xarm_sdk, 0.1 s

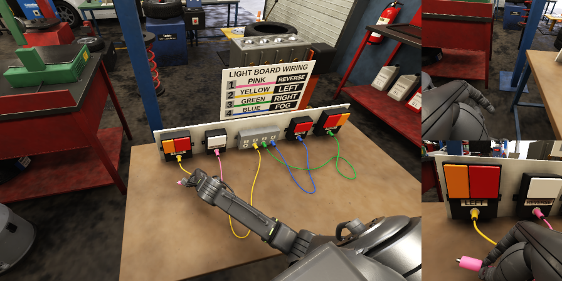R 541 -151 45, 37 46 -80, 76 -65 -2, 0, tips 13 28 105, 14 43 105, 6 36 57, -8 34 51, -18 34 46. L 421 342 170, -10 -64 -76, -96 -13 24, 26, tips 12 -12 104, 13 -66 106, 5 -36 62, -8 -34 55, -18 -33 50. Base. Head -27 45. Camera 125 -35 694, 63 -32 -70, -46 -89 0
right.set_servo_cartesian([541.0, -151.5, 45.1, -178.9, -36.5, 49.1])
right.set_gripper_position(0)
right.move_thumb(12.5, 27.5, 105.0)
right.move_index(14.0, 43.0, 105.4)
right.move_middle(5.7, 36.3, 57.3)
right.move_ring(-8.3, 34.3, 51.0)
right.move_little(-18.2, 33.9, 46.1)
left.set_servo_cartesian([420.6, 342.1, 170.3, 162.8, -37.1, -71.5])
left.set_gripper_position(276)
left.move_thumb(12.4, -12.4, 104.2)
left.move_index(12.6, -66.0, 105.7)
left.move_middle(5.1, -36.4, 62.4)
left.move_ring(-8.5, -33.9, 55.3)
left.move_little(-17.6, -32.7, 49.6)
base.move(0.0, 0.0, 0.0)
head.move(-27.1, 44.6)

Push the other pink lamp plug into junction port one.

right.set_servo_cartesian([531.2, -215.7, 65.6, -174.3, -36.4, 43.1])
right.move_thumb(12.8, 35.1, 103.0)
right.move_index(14.6, 37.1, 103.9)
right.move_middle(5.7, 36.3, 57.5)
right.move_ring(-8.3, 34.5, 50.9)
right.move_little(-17.9, 33.4, 46.6)
left.set_servo_cartesian([420.7, 341.9, 170.4, 162.8, -37.0, -71.5])
left.set_gripper_position(279)
left.move_thumb(12.5, -12.4, 104.2)
left.move_index(12.5, -66.7, 105.2)
left.move_middle(4.7, -36.9, 62.0)
left.move_ring(-8.5, -33.8, 55.3)
left.move_little(-17.3, -32.8, 49.7)
base.move(0.2, 0.0, 0.0)
